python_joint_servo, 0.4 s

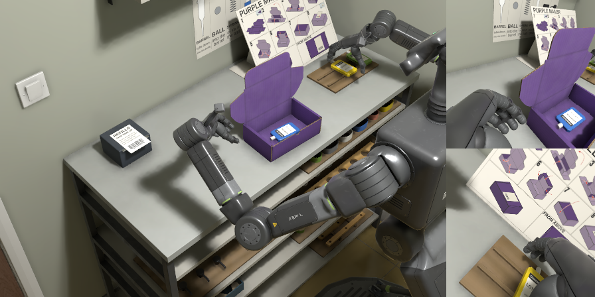R joints 46 59 -32 96 60 -73 16, 531 -374 984, -1 1 -100, 99 12 0, 96, tips 15 -21 118, 22 114 119, 4 115 121, -12 116 116, -27 110 98. L joints 42 31 -5 87 82 -92 11, 503 206 1036, -31 -64 -71, -90 43 0, 45, tips 15 -17 124, 21 -77 125, 4 -77 125, -12 -78 122, -28 -79 109. Torso joints 326. Base. Camera -442 1069 2177, 55 -48 -68, -68 -73 -3
right.servo_j([0.807, 1.025, -0.564, 1.677, 1.048, -1.269, 0.274])
right.gripper.move(0.096)
right.move_thumb(0.015, -0.021, 0.118)
right.move_index(0.022, 0.114, 0.119)
right.move_middle(0.004, 0.115, 0.121)
right.move_ring(-0.012, 0.116, 0.116)
right.move_little(-0.027, 0.110, 0.098)
left.servo_j([0.726, 0.537, -0.088, 1.514, 1.424, -1.613, 0.192])
left.gripper.move(0.045)
left.move_thumb(0.015, -0.017, 0.124)
left.move_index(0.021, -0.077, 0.125)
left.move_middle(0.004, -0.077, 0.125)
left.move_ring(-0.012, -0.078, 0.122)
left.move_little(-0.028, -0.079, 0.109)
torso.move(0.326)
base.move(0.000, 0.000, 0.000)

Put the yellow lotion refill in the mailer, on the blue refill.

right.servo_j([0.884, 0.941, -0.582, 1.415, 0.963, -1.224, 0.223])
right.move_thumb(0.015, -0.020, 0.118)
right.move_little(-0.028, 0.113, 0.096)
left.servo_j([0.724, 0.538, -0.087, 1.517, 1.426, -1.613, 0.193])
left.move_ring(-0.012, -0.077, 0.122)
